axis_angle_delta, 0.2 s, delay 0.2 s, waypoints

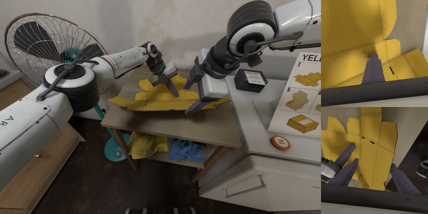R 460 -104 987, 34 17 -92, -94 1 -35, 90. L 622 -91 867, 1 -52 -85, 0 -85 52, 0. Base. Head -1 48. Camera 148 -1 1285, 67 -1 -74, -1 -100 0

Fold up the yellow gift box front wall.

right position: -2.0 0.0 -2.7; rotation: 0.11 0.99 0.04 0.4
left position: -1.7 1.3 3.7; rotation: 0.64 0.48 -0.60 1.1
base: 0.0 0.0 0.0
